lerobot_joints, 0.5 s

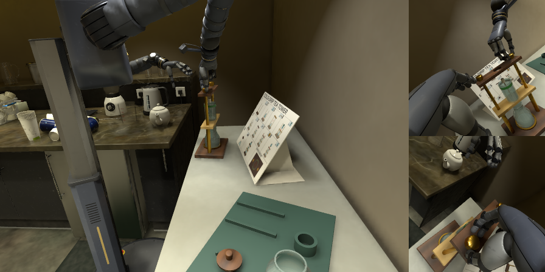R joints 113 30 -128 117 94 -22 6, 432 -14 1183, 0 0 -100, 25 97 0, 31, tips 14 24 124, 24 69 125, 6 70 125, -10 40 66, -21 39 60. L joints -18 48 19 120 108 -59 -48, 405 257 1190, 20 -52 -83, -53 65 -54, 96, tips 15 12 123, 21 -106 124, 4 -106 125, -13 -107 122, -28 -104 102. Torso joints 930. Camera 27 -992 1383, 34 86 -37, 92 -39 -7
{"right_j1.pos": 113.4, "right_j2.pos": 29.8, "right_j3.pos": -128.1, "right_j4.pos": 116.8, "right_j5.pos": 94.0, "right_j6.pos": -21.7, "right_j7.pos": 5.9, "right_grip.pos": 32, "right_thumb_x.pos": 14.4, "right_thumb_y.pos": 23.7, "right_thumb_z.pos": 123.9, "right_index_x.pos": 24.2, "right_index_y.pos": 69.3, "right_index_z.pos": 125.2, "right_middle_x.pos": 6.0, "right_middle_y.pos": 69.8, "right_middle_z.pos": 124.6, "right_ring_x.pos": -9.7, "right_ring_y.pos": 40.0, "right_ring_z.pos": 66.2, "right_little_x.pos": -21.5, "right_little_y.pos": 39.0, "right_little_z.pos": 59.6, "left_j1.pos": -17.6, "left_j2.pos": 48.0, "left_j3.pos": 19.1, "left_j4.pos": 119.8, "left_j5.pos": 108.0, "left_j6.pos": -59.3, "left_j7.pos": -47.9, "left_grip.pos": 100, "left_thumb_x.pos": 15.1, "left_thumb_y.pos": 12.0, "left_thumb_z.pos": 123.1, "left_index_x.pos": 21.1, "left_index_y.pos": -105.7, "left_index_z.pos": 124.2, "left_middle_x.pos": 4.0, "left_middle_y.pos": -106.2, "left_middle_z.pos": 125.3, "left_ring_x.pos": -12.5, "left_ring_y.pos": -106.9, "left_ring_z.pos": 121.5, "left_little_x.pos": -28.1, "left_little_y.pos": -104.4, "left_little_z.pos": 102.2, "t1.pos": 930.1}

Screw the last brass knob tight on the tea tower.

{"right_j1.pos": 90.3, "right_j2.pos": 32.2, "right_j3.pos": -99.5, "right_j4.pos": 101.7, "right_j5.pos": 117.9, "right_j6.pos": -56.1, "right_j7.pos": -54.4, "right_grip.pos": 32, "right_thumb_x.pos": 13.7, "right_thumb_y.pos": 23.4, "right_thumb_z.pos": 123.9, "right_index_x.pos": 24.2, "right_index_y.pos": 69.4, "right_index_z.pos": 125.2, "right_middle_x.pos": 6.0, "right_middle_y.pos": 69.8, "right_middle_z.pos": 124.6, "right_ring_x.pos": -9.7, "right_ring_y.pos": 40.0, "right_ring_z.pos": 66.4, "right_little_x.pos": -21.3, "right_little_y.pos": 39.0, "right_little_z.pos": 59.0, "left_j1.pos": -17.6, "left_j2.pos": 48.1, "left_j3.pos": 19.5, "left_j4.pos": 119.8, "left_j5.pos": 108.3, "left_j6.pos": -59.5, "left_j7.pos": -47.7, "left_grip.pos": 100, "left_thumb_x.pos": 15.0, "left_thumb_y.pos": 12.0, "left_thumb_z.pos": 123.1, "left_index_x.pos": 21.1, "left_index_y.pos": -105.6, "left_index_z.pos": 124.2, "left_middle_x.pos": 4.0, "left_middle_y.pos": -106.2, "left_middle_z.pos": 125.3, "left_ring_x.pos": -12.6, "left_ring_y.pos": -106.9, "left_ring_z.pos": 121.5, "left_little_x.pos": -28.2, "left_little_y.pos": -104.3, "left_little_z.pos": 102.2, "t1.pos": 927.7}
